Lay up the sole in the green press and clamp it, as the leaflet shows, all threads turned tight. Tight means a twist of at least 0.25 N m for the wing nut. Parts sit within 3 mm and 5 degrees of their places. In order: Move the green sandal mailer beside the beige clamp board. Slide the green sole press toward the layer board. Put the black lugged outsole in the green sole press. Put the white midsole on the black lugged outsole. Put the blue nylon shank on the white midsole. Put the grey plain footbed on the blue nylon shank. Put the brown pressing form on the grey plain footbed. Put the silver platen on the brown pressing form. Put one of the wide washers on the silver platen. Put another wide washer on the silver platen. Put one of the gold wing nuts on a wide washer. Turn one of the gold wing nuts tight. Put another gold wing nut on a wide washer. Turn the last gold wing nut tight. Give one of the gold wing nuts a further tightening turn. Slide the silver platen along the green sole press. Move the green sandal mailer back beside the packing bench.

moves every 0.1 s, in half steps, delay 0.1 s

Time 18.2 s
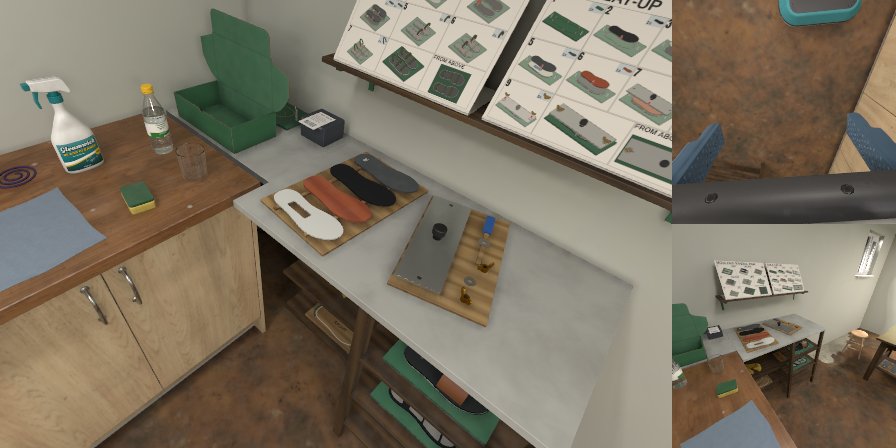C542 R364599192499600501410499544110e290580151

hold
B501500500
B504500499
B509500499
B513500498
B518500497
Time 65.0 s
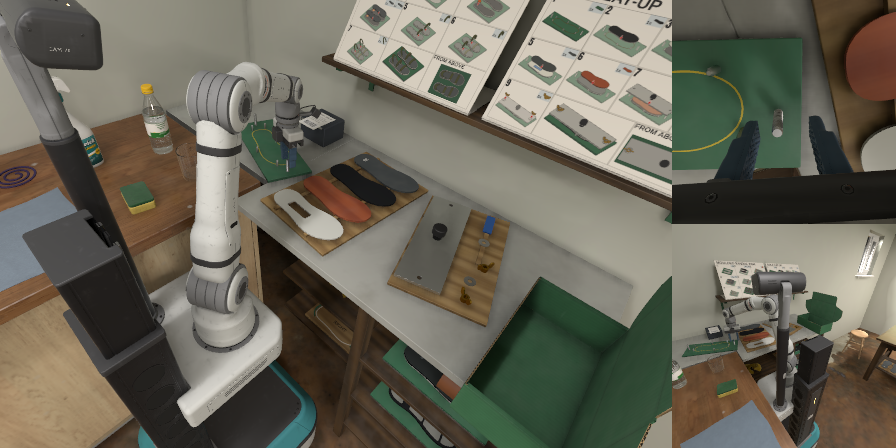C542 R475659501500600500548500413039e451573415

R459484588503542506500
R450496607505552509500
R448498608505554509500
R449498606505554509500
R448498608505552511500
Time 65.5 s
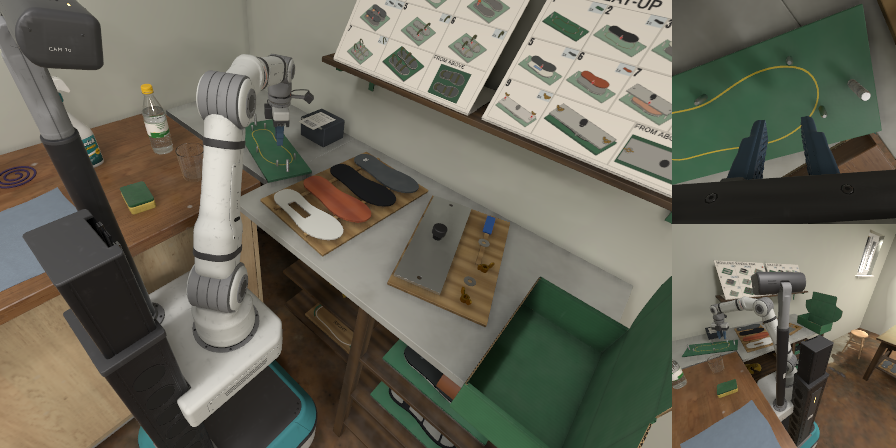C542 R465653522495600504515505401030e451578429

R450498609505552511500
R450496609502554512500
R448498608502554512500
R448498608502554512500
R451496605502552512500
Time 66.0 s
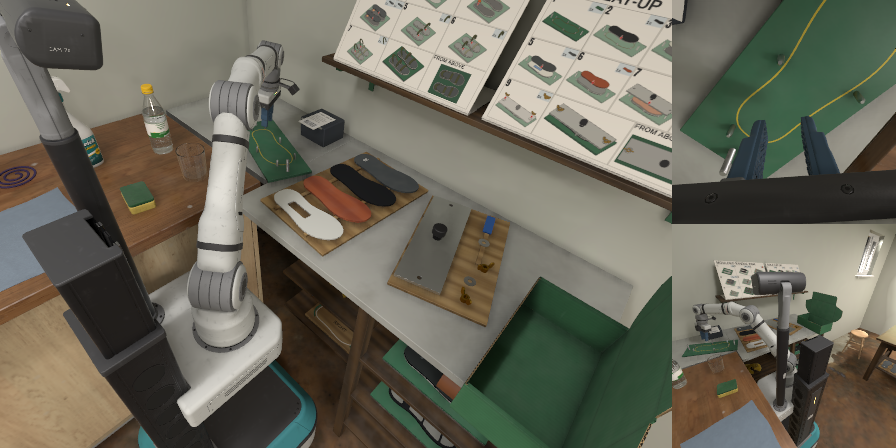C542 R452653550489599509468505405030e449592451

R453496599500548514500
R464498582501538512500
R475500559501528508500
R486498529501516504500
hold
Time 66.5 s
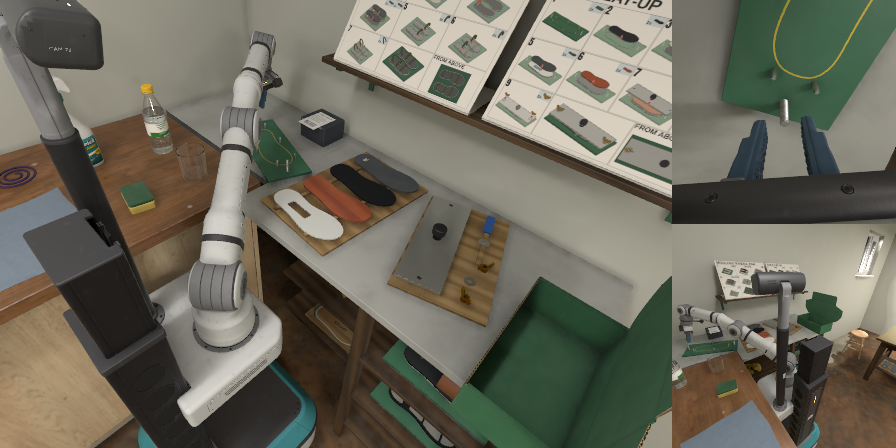C542 R442652572484598514435500424030e447619473

R500498500
hold
hold
R498514500
R494528497
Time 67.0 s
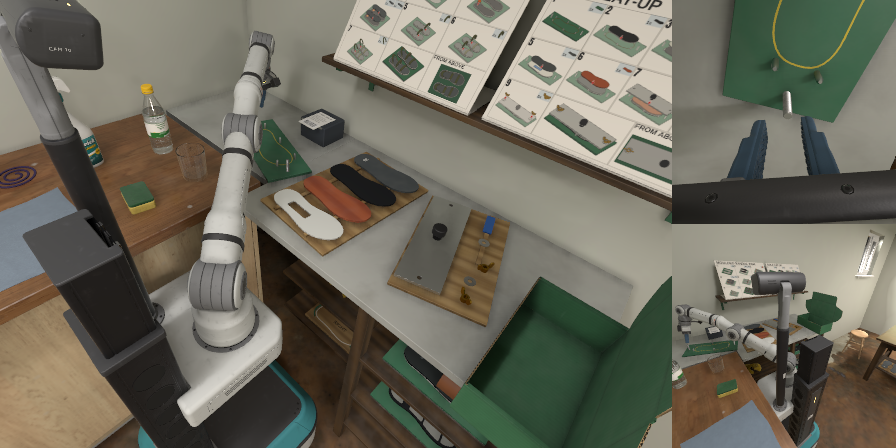C542 R441652573484598515433500425030e447622475

R492536499
R494534501
R496534503
R496530503
R494526503
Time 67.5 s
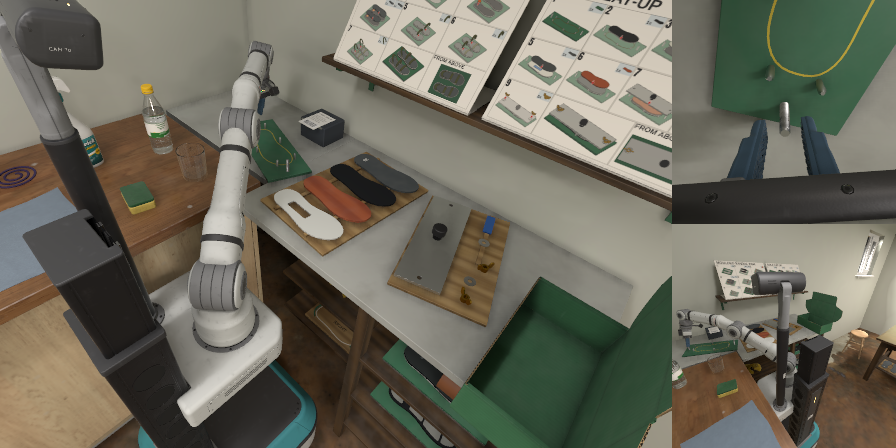C542 R439661573484598515433500426030e446617472

R494526503
R496516501
hold
R500500500
R500500500500500500470
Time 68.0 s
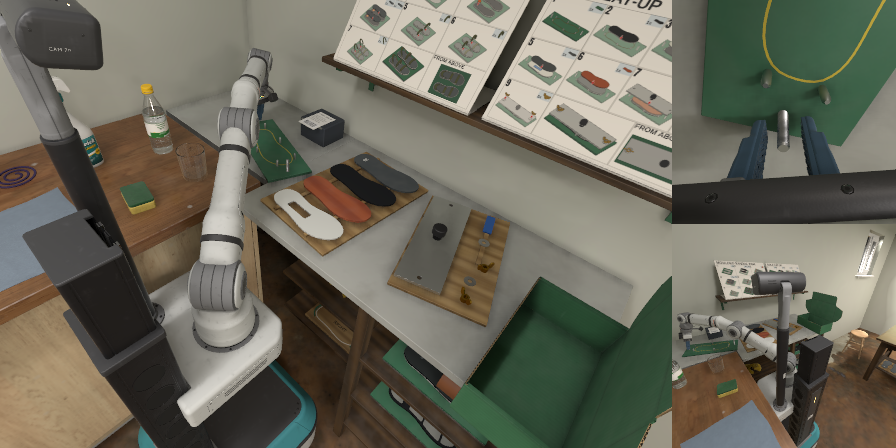C542 R438665574484598515433500425030e445617472

hold
hold
hold
hold
hold
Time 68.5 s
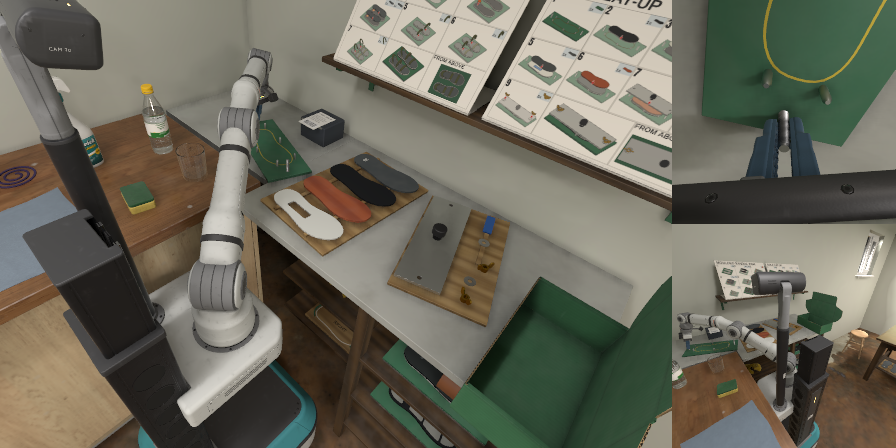C542 R439666574483598515433500426010e445617472

hold
hold
R489500491
R478500481
R467500470
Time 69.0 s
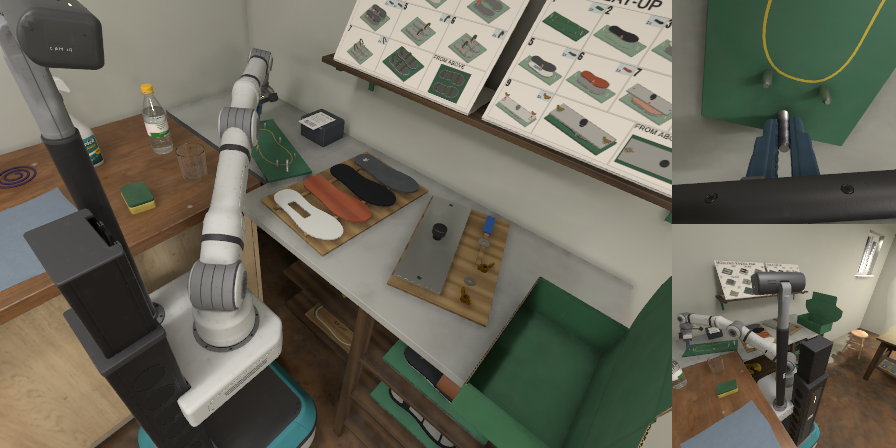C542 R438666574483598515433500426009e445617472

R458500463
R457498458
R457498458
R457496456
R457496456
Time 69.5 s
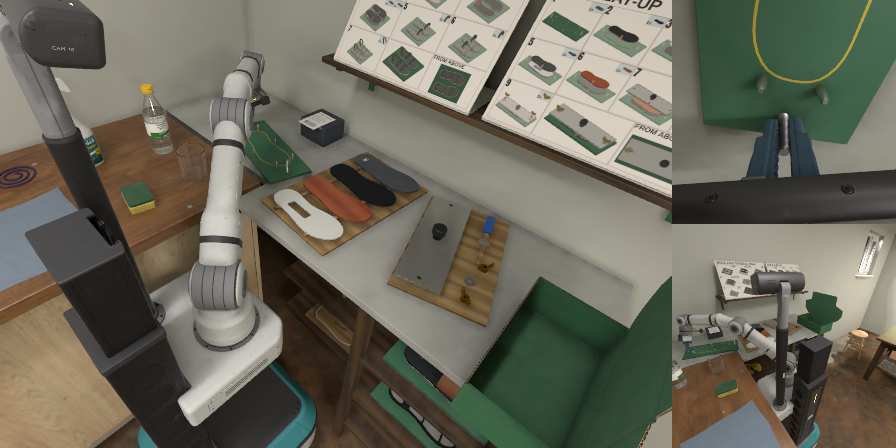C542 R432666568484597515433500426009e442608466

R459494455
R463494457
R461494455
R463494455
R463494455
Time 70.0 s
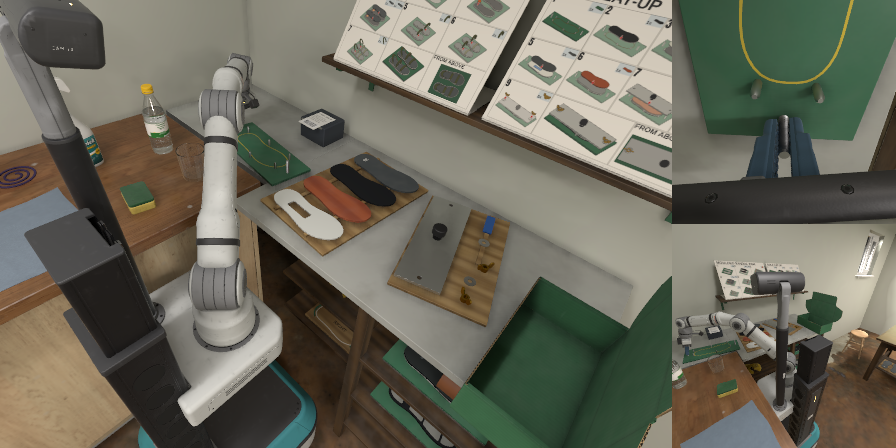C542 R423666561483597515433500426010e439600460

R465492457
R467494458
R472494464
R481494471500498498500
hold
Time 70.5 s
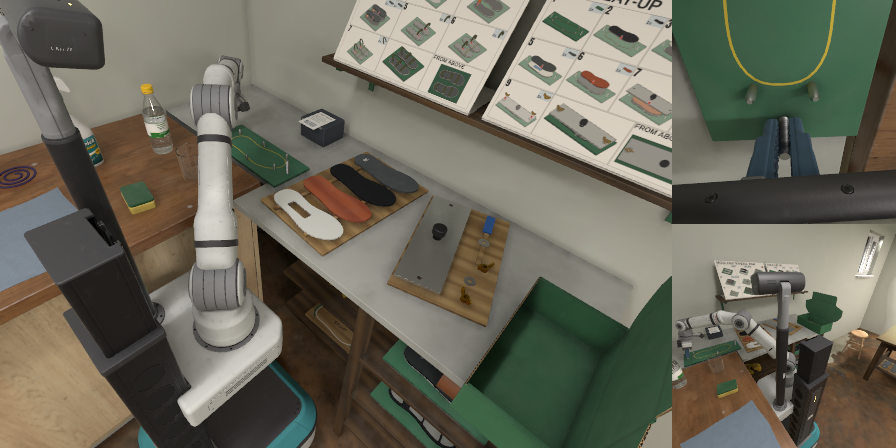C542 R417666555483598515433500426009e436595454

hold
hold
R497492492500500498535
hold
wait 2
R500500498
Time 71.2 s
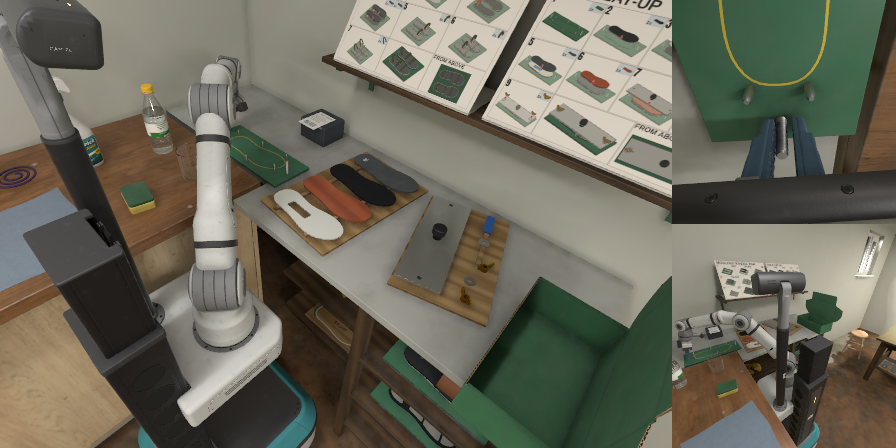C542 R416665553484598514433499426019e436594453

hold
hold
hold
R500496500
R500480502
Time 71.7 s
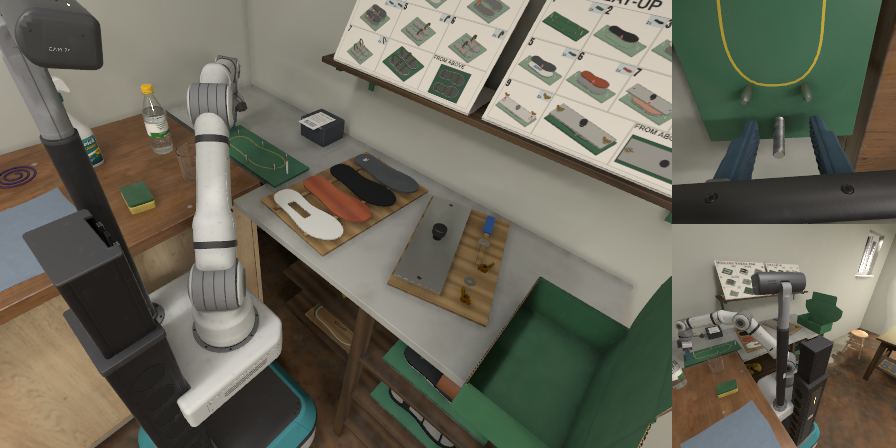C542 R416666553484598514433500426044e436594453

R502460502
R504448502
R504446500
R502448500
R506454497500500500540
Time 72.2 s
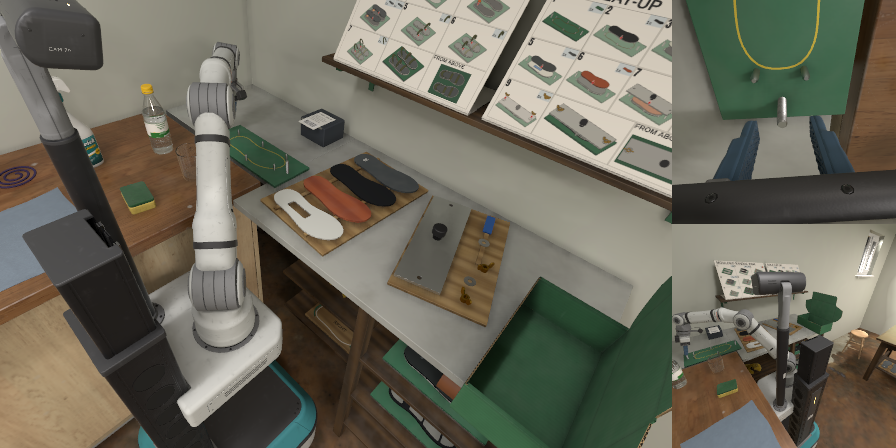C542 R417655553484598514433500425044e436593452

R530468484498500500540
R558482469498502500540
R582490456496504498538
R593492447497506496500
R598494444495506495500
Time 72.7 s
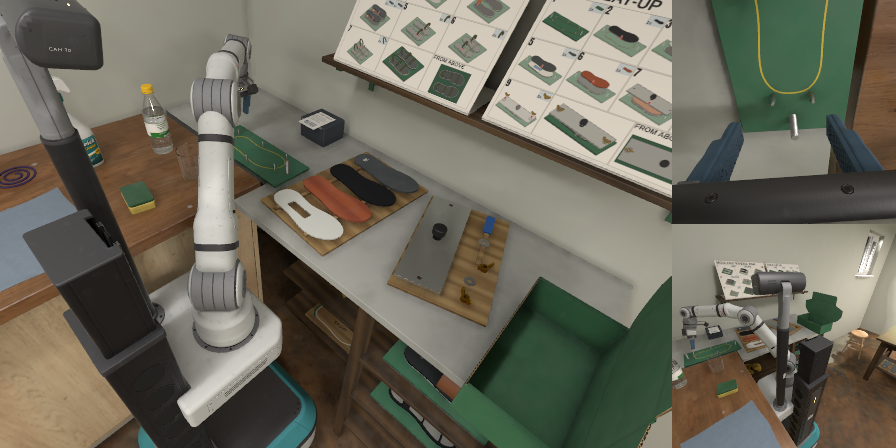C542 R429649547485598513432499427078e440589447

R600494444495504495500
R600496444495504495500
R598498444495506495500
R598500444494506497500
R599504446495504495500
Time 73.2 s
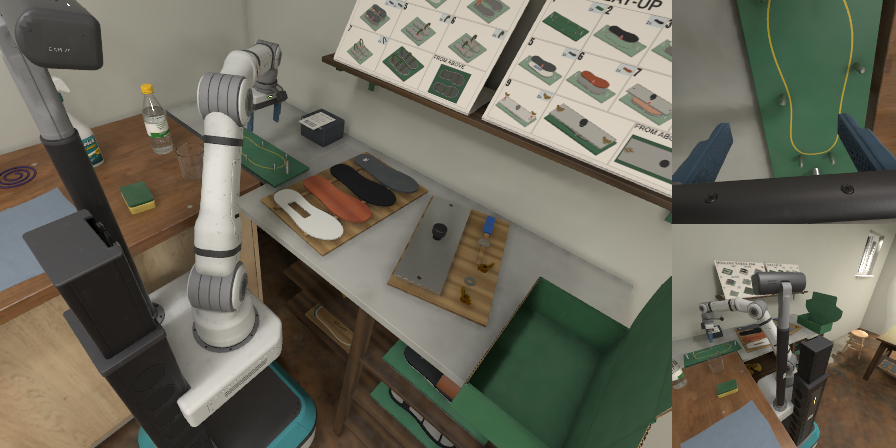C542 R455648532489599510428499430094e449581435

R600506444495504495500
R598508444495506495500
R598512444495506495500
R597516446497504496500
R597518446497504496500
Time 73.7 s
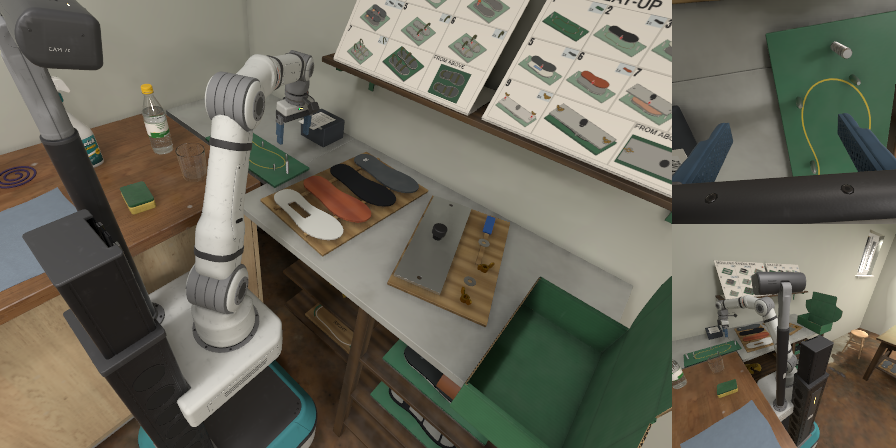C542 R480650518492600506426498433094e456578427

R597520446495506495500
R597524448495506495500
R595526447495504495500
R595524445497504496500
R595524445497504496500
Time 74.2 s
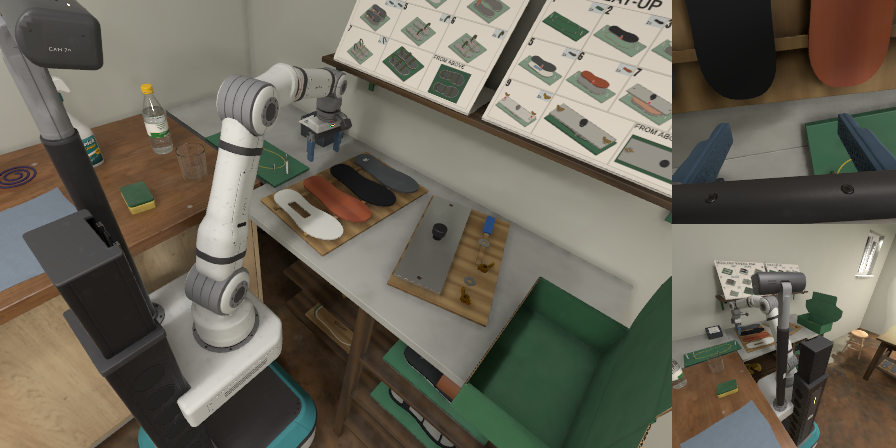C542 R505656504496600503423499436094e463577423

R595522447497506494500
R589520451495506495500
R571514460497504496500
R552508470
R526504483498502498500
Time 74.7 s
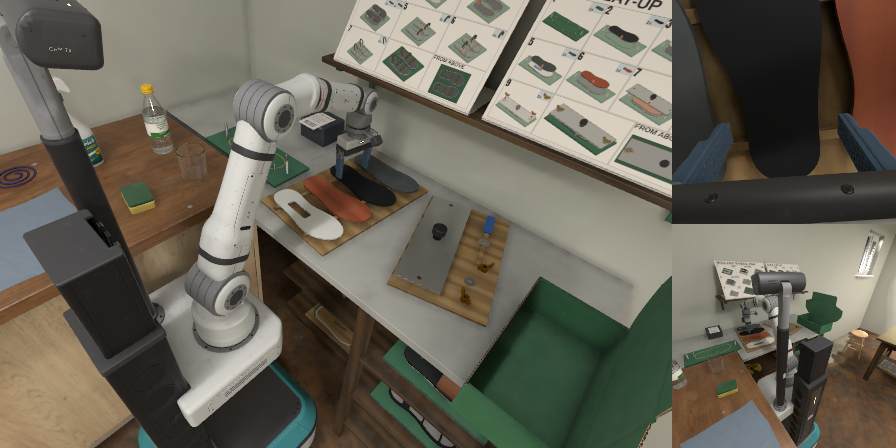C542 R526661493499600501420500440094e470578421

hold
hold
hold
hold
hold
R493510505
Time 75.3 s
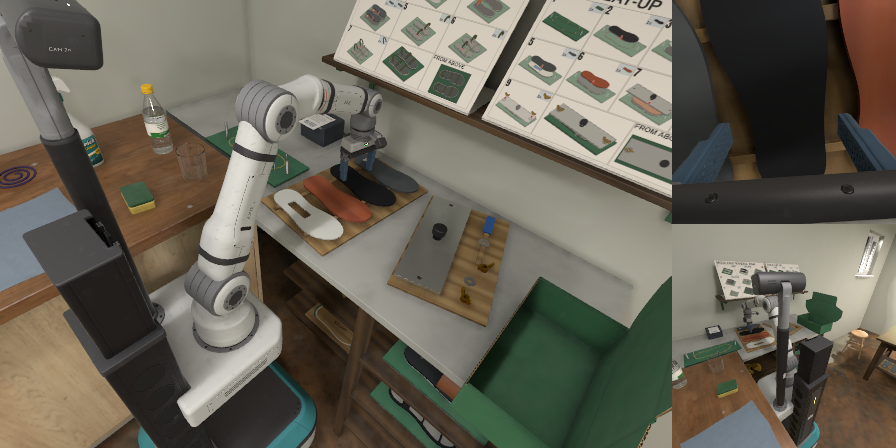C542 R528661491500600500420500440094e472578421

R489522509
R489528509
R494524503
R498518500
R498516500
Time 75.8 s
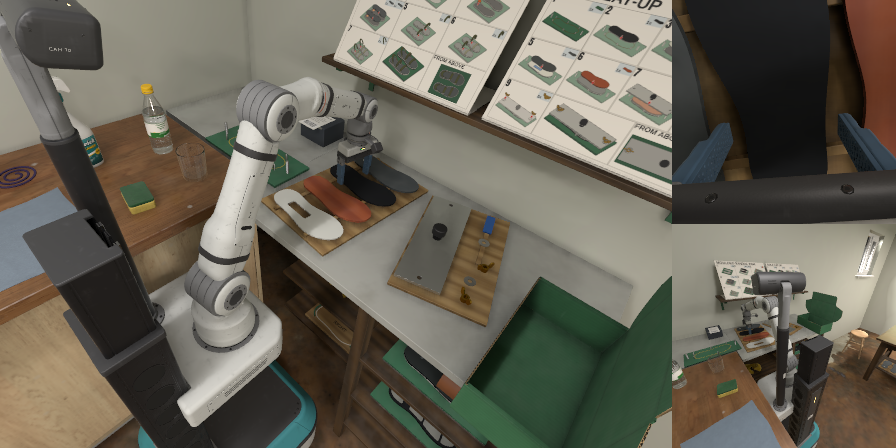C542 R526666493500600500420500440094e472579422

hold
R500504500
hold
R500500500500500500469
hold
hold
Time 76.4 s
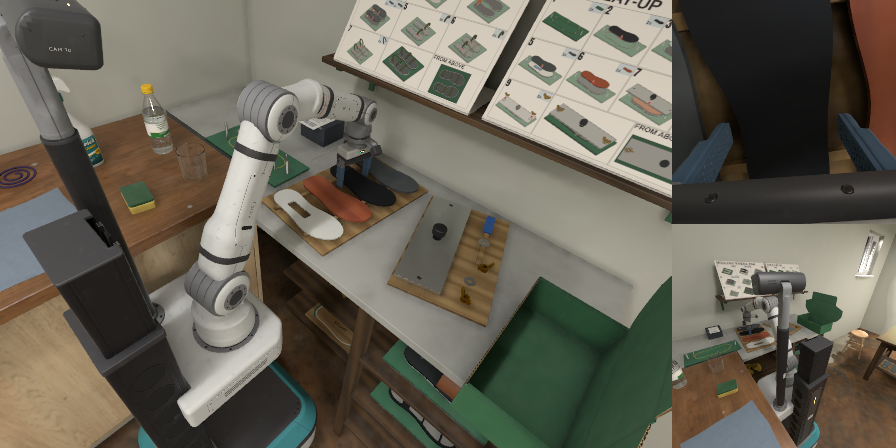C542 R526668493500600500420500440092e472579423

hold
hold
hold
hold
hold
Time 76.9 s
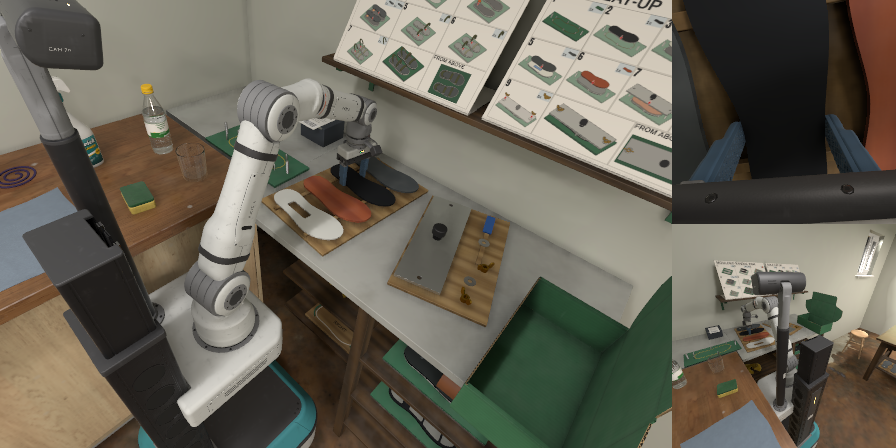C542 R526668493500600500420500440070e472579423

R500484500
R498470502500498500493
R487462508
R469464520
R445470538
R425476551500498500500
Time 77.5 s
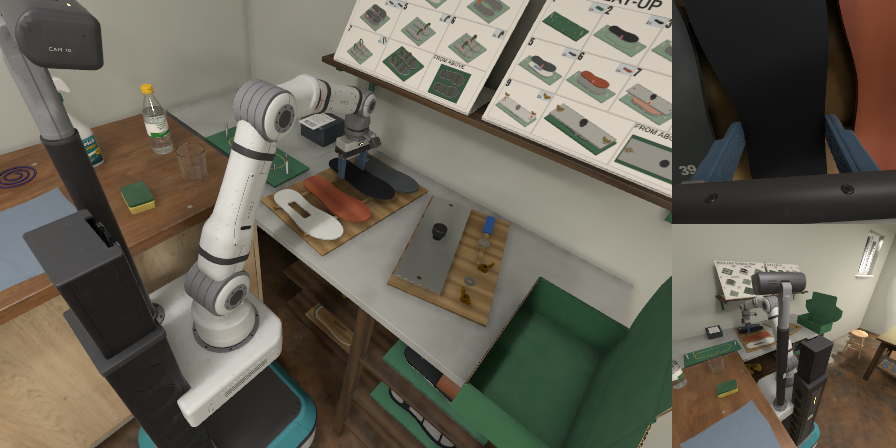C542 R524662495500600500420500440070e470578422

R414480558500496500500
R412480560
R412482560500498500500
R412482562500496500500
R412482562
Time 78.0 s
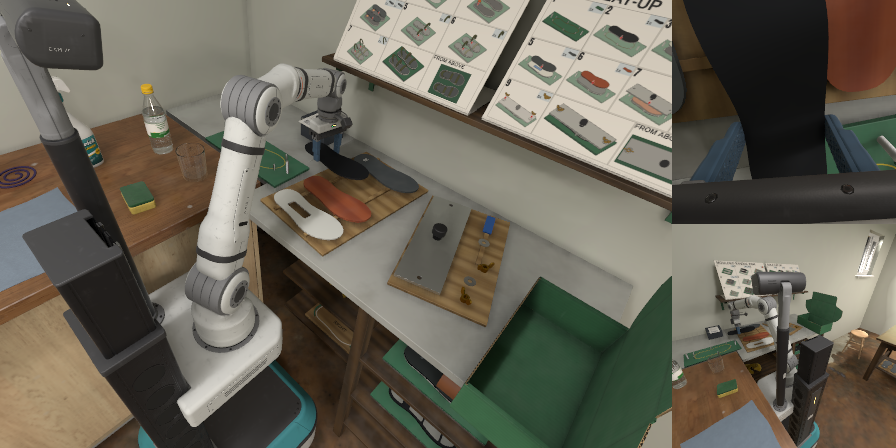C542 R503656509500600499421500438070e463579426

R412480560502498500500
R410484559502498500500
R410488559
R410492561500496502500
R412494562
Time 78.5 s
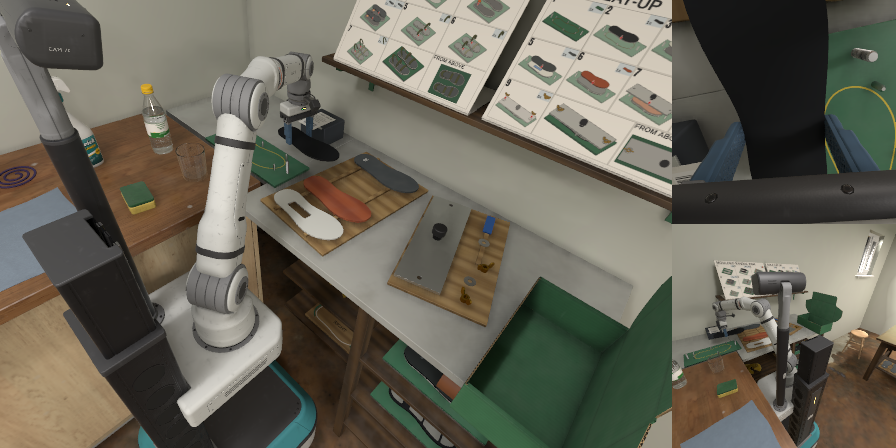C542 R480652524501600500423500436070e456581435

R412500562502496500500
R412504560
R412506558500496500500
R418506556
R434506544
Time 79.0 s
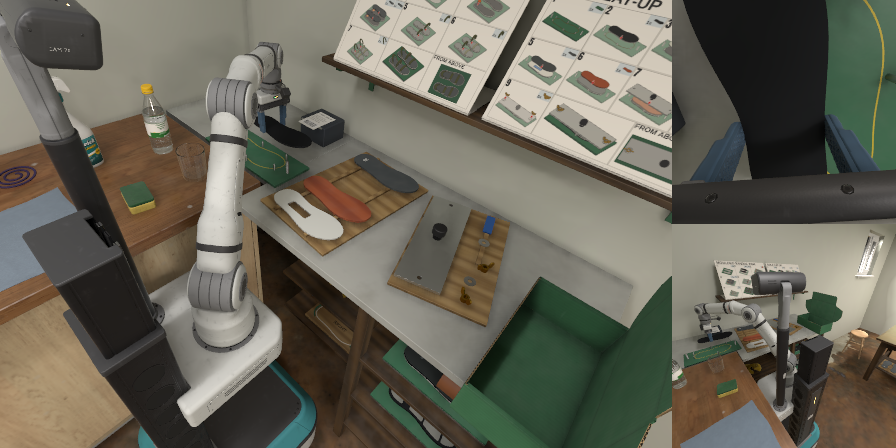C542 R457653540500600500425500434070e449589447

R454504531
R476502515
hold
hold
hold
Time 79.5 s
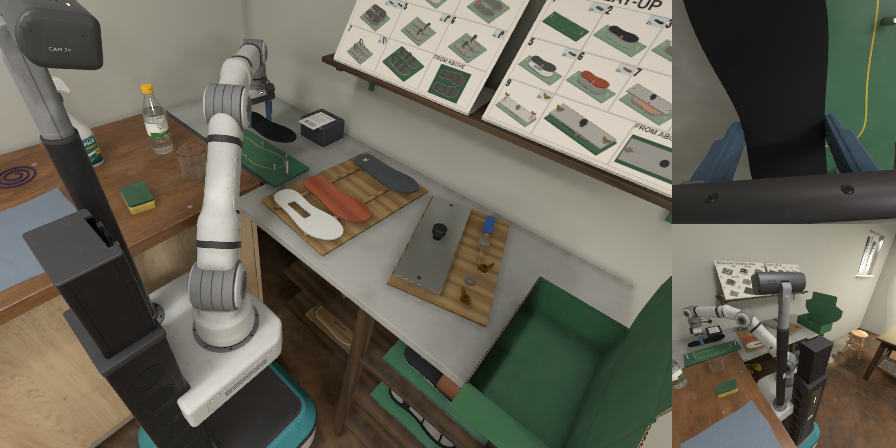C542 R447654547500600500425500433070e445594454

hold
R492508485500498500500
R482516468
R473520454
R472522452
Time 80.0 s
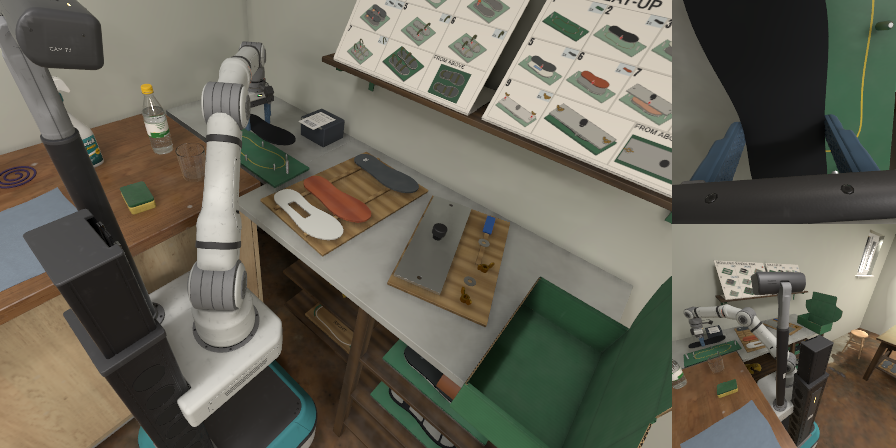C542 R445656544500600500426500433070e444592451

R472526452
R473526454
R482524468
R492524485
R498524498
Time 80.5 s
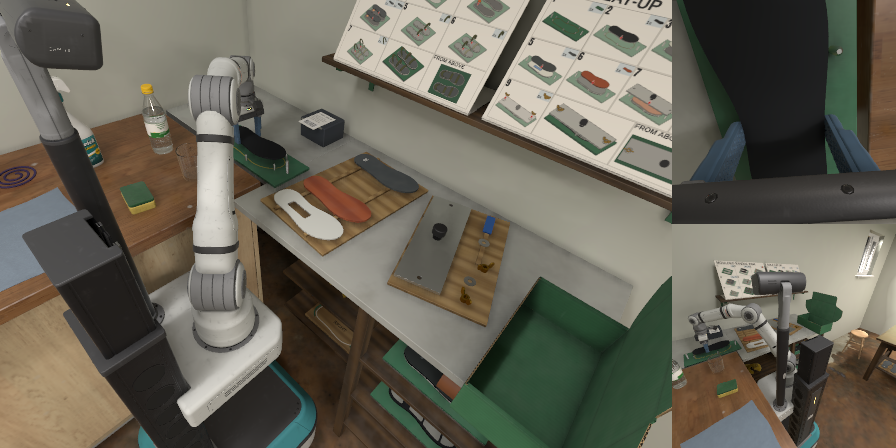C542 R439662533500600500426500433070e442585441

R500524500
R500522500
R500520500
R500512500
R500504500500500500518
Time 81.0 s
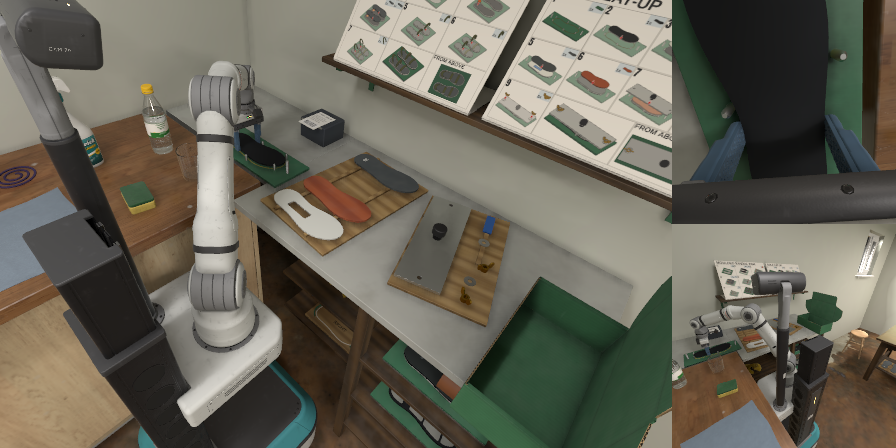C542 R438668532500600500426500433070e441585442

R500500500
hold
hold
hold
hold
R500484500
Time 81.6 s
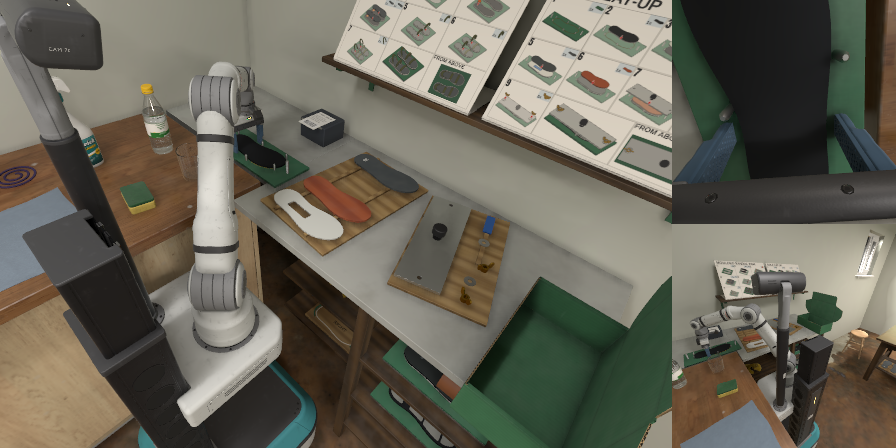C542 R438669532500600500426500433088e441585442

R500470500
R500460496
R505460491500500500506
R520462468
R537466442500502500500
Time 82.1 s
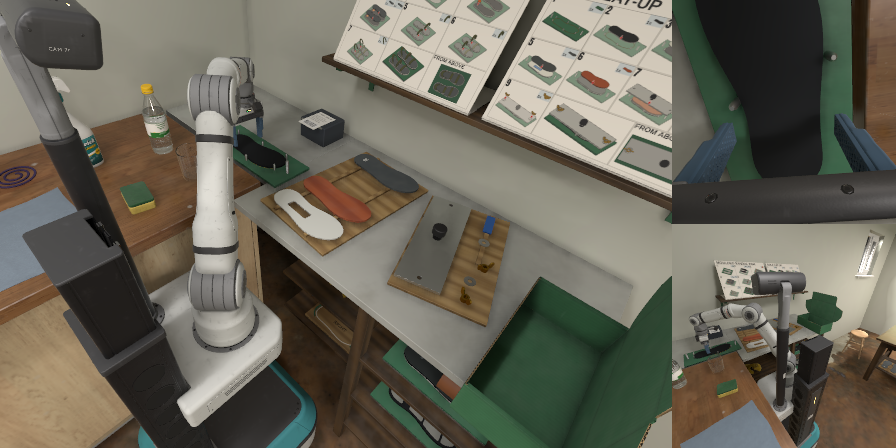C542 R439661531500600500426500433088e442584440

R551472418500504500500
R555478410
R556482406500502500500
R558484406500502500500
R558486404498504500500
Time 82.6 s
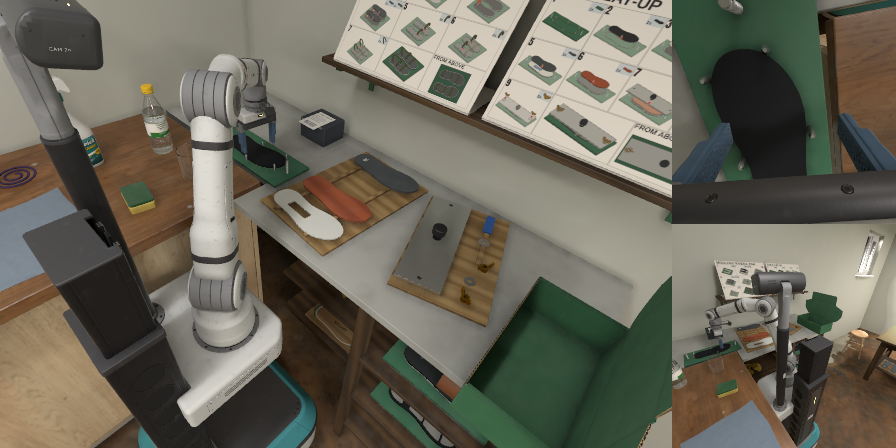C542 R452655510500600501424500435094e446575422

R558490404498504500500
R558494404498504500500
R558496404
R558500406498504498500
R558504406
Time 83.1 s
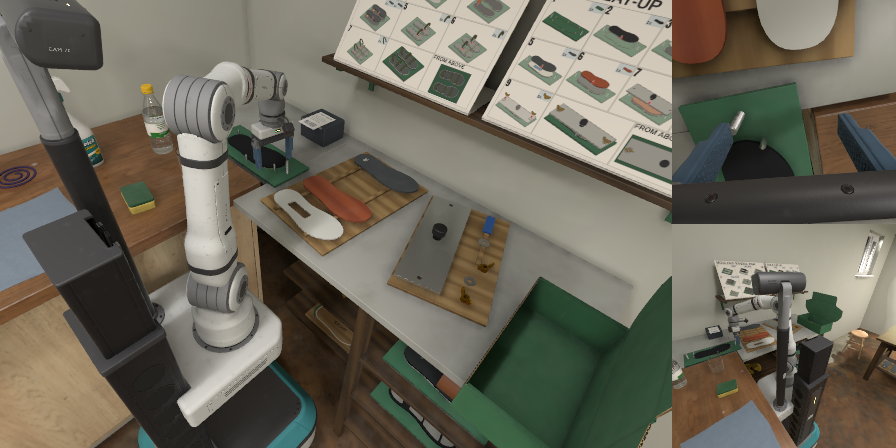C542 R467653486499600500423500437094e447569400

R558506404498504500500
R558510406
R556512408
R553512414498502498500
R543510431
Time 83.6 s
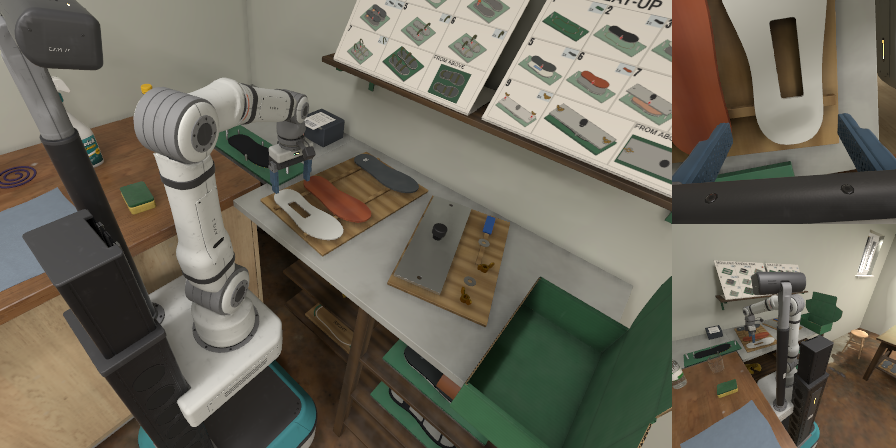C542 R481655462499600500421500439094e443568383

R532506452498502500500
R517504474500502500500
hold
hold
hold
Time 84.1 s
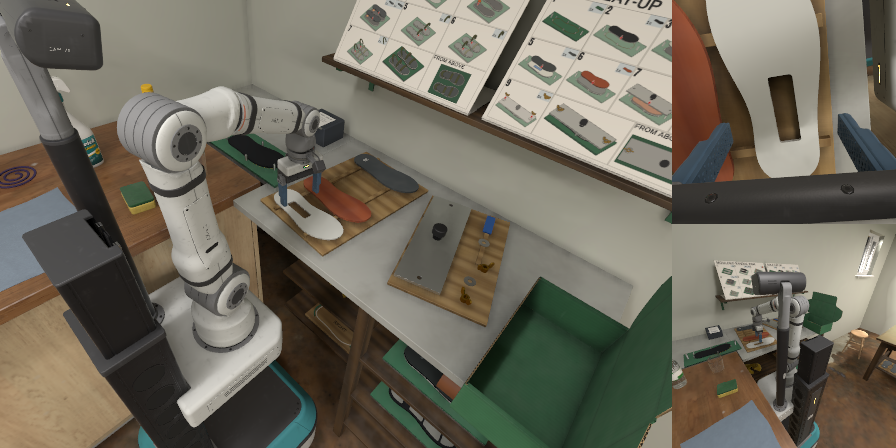C542 R487657453500600501420500440094e439569378

hold
hold
R497516506
R495534509
R491544511
R491544511
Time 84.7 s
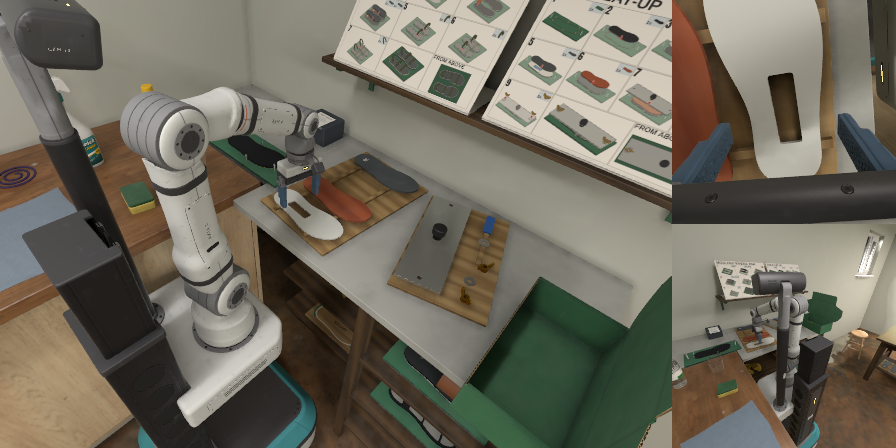C542 R486660454500600500420500440094e440568380

R493536507
R500526504
R500512500
R500502500500500500500
hold
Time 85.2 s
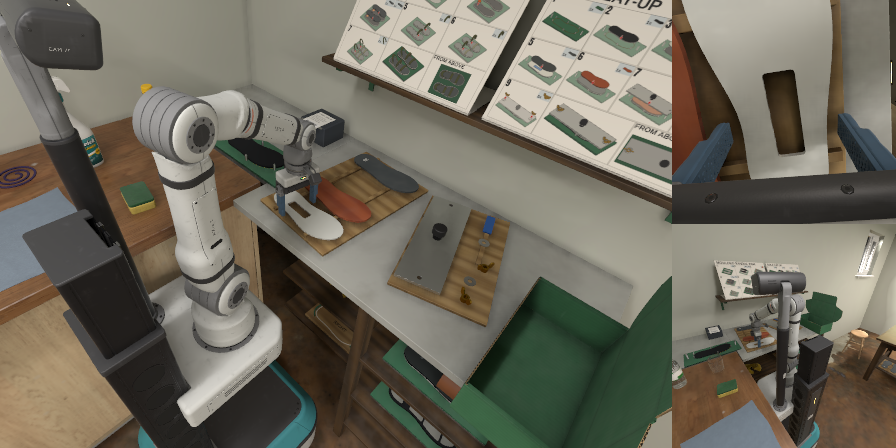C542 R485668456500600500420500440094e442568383

R500500500500500500469
hold
hold
hold
hold
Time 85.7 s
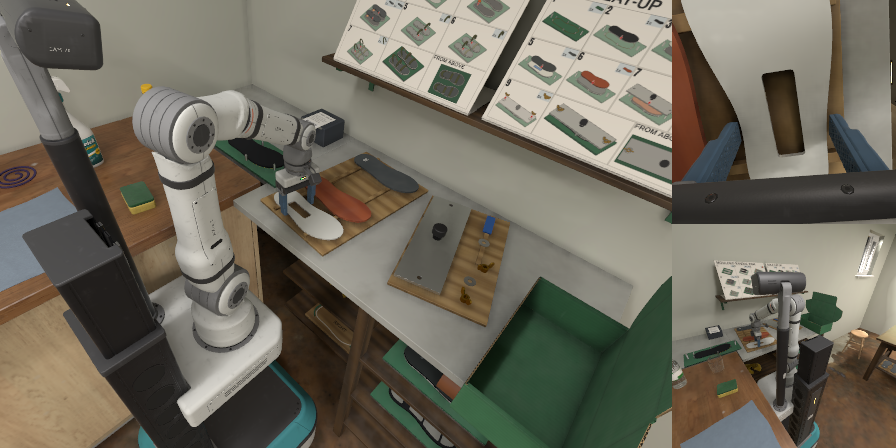C542 R485668456500600500420500440075e442568383

hold
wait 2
R500486500
R500470502
R492460515
R480462532
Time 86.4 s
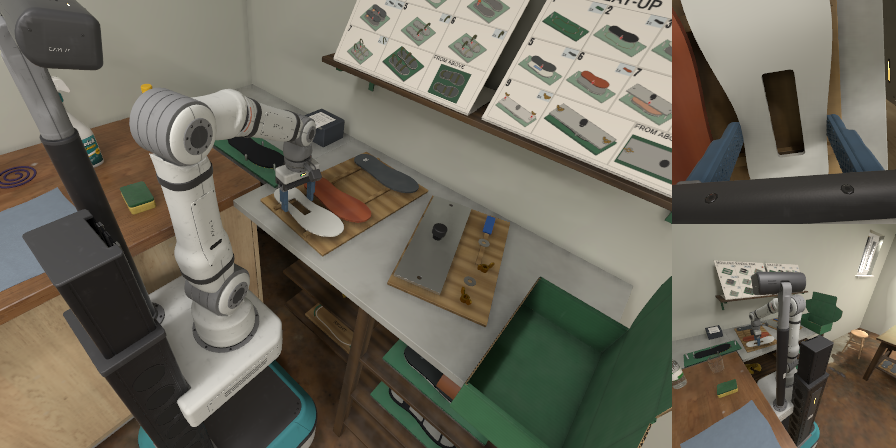C542 R485664456500600500420500440074e442568382

R465466558500498500500
R454468575500496500500
R447470586
R447474590500496502500
R447480590
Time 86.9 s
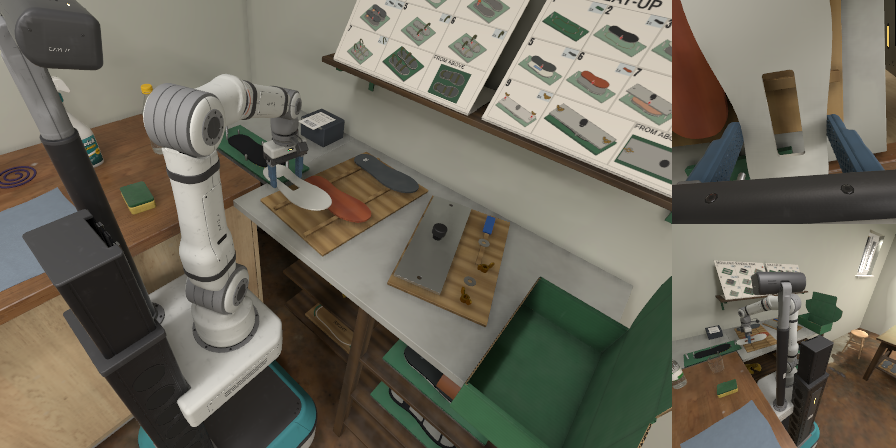C542 R475656473500600500421500438074e445568388

R444484592502498500500
R444488592502498500500
R444488592502496500500
R446488592
R444486592500496500500
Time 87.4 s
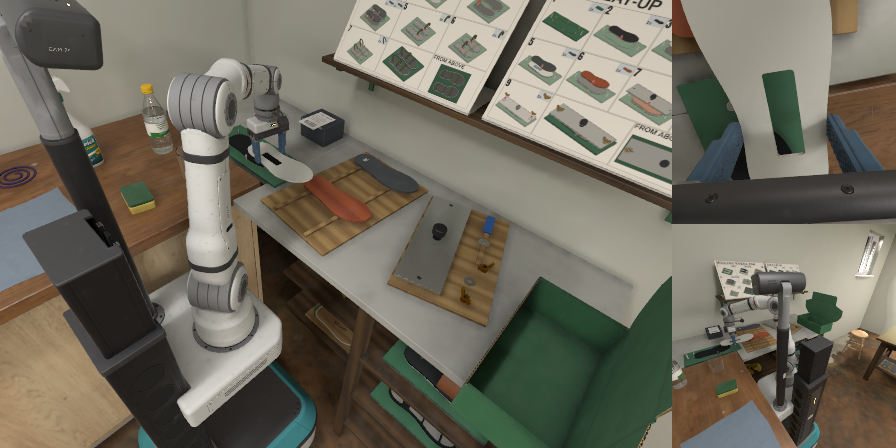C542 R461652496500600500423500436074e447570405

R444484592
R445486590500496502500
R445496590
R447510588502498500500
R452534579502498500500
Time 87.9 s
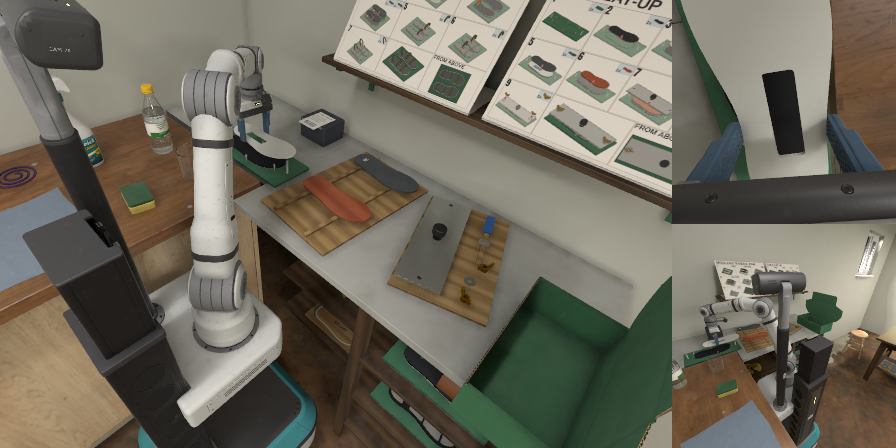C542 R446649519500600499425499434074e445576425

R460550564
R472552545502498500500
R482542530502498500500
R492524515
hold
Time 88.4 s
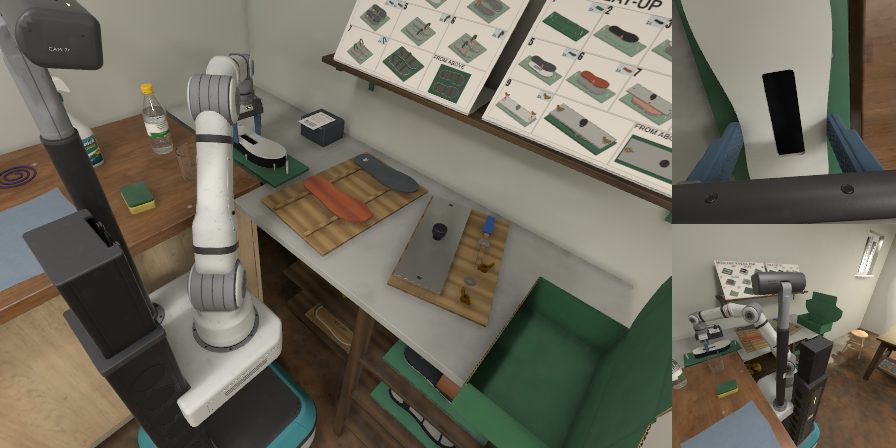C542 R438660532500600500426500433074e442584440

hold
hold
hold
R500510498
R498518498
R498522500
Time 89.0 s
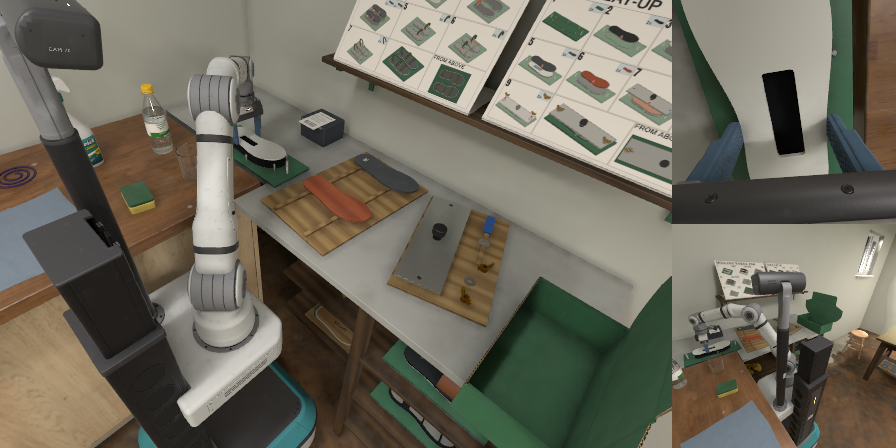C542 R438662532500600500426500433074e441584441

R500520500
R500520500
R500518500
hold
R500504500500500500514
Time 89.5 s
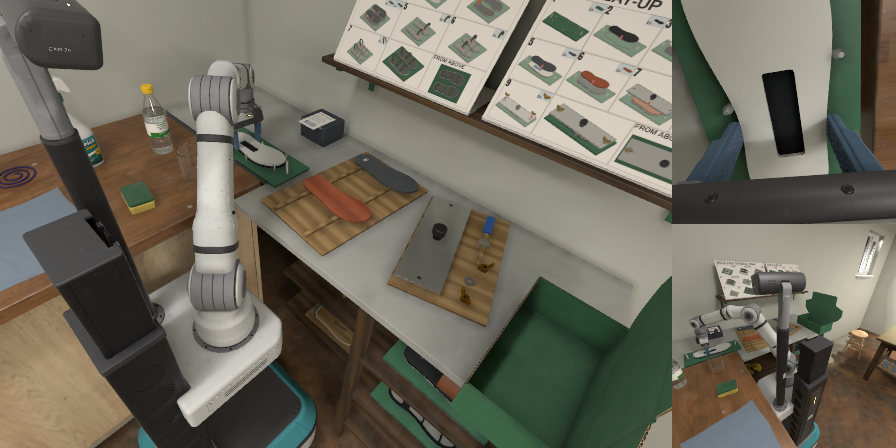C542 R438667533500600500426500433074e441585442

hold
hold
hold
hold
hold
